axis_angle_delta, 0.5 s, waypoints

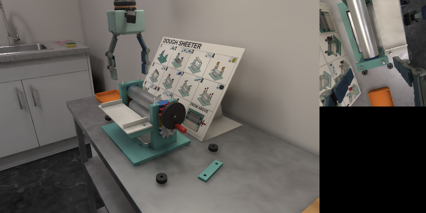R 477 253 991, 0 0 -100, -100 -2 0, 97. Base. Camera 186 -389 1171, 49 78 -40, 84 -54 -2

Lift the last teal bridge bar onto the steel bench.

position: 0.0 0.0 -2.2; rotation: -0.42 0.90 -0.06 0.1; gripper: 9.7
base: 0.0 0.0 0.0
